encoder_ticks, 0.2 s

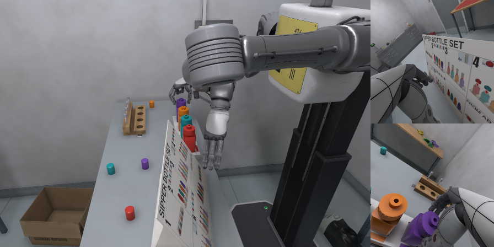R joints -14 48 -12 135 16 -76 46, 435 -398 148, -1 -1 -100, 99 -17 -1, 58, tips 12 14 134, 26 88 136, 7 88 135, -10 45 63. L joints 89 34 -103 120 -105 99 -5, 414 139 209, 0 0 -100, -35 -94 0, 104, tips 9 10 133, 25 -112 135, 6 -113 135, -11 -113 131. Torso joints 856. Base. Camera 594 745 696, -13 -85 -51, -99 15 1
1893,2591,1906,3586,2226,1188,2570,58,12,14,134,26,88,136,7,88,135,-10,45,63,3060,2433,880,3409,851,3179,1994,104,9,10,133,25,-112,135,6,-113,135,-11,-113,131,856,0,0,2048

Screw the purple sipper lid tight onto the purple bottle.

1867,2742,1921,3561,2463,1410,2331,61,13,13,134,25,89,136,7,89,135,-11,44,69,3060,2434,879,3409,851,3178,1993,104,9,10,133,25,-112,135,6,-113,135,-11,-113,131,856,0,0,2048
